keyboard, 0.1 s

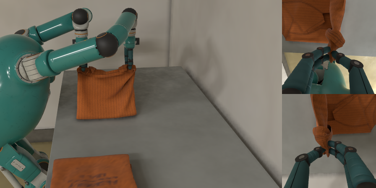R -51 524 1638, 0 100 0, -15 0 99, 1, tips 0 -14 145, 12 4 146, -12 5 146. L -266 522 1602, 0 100 -1, 15 -1 -99, 2, tips 0 15 145, 12 -4 147, -12 -4 146. Base. Camera 763, 0 38 93, 100 -1 0

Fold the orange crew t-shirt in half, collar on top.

R> x1 L> x2 B 2 6 0.0
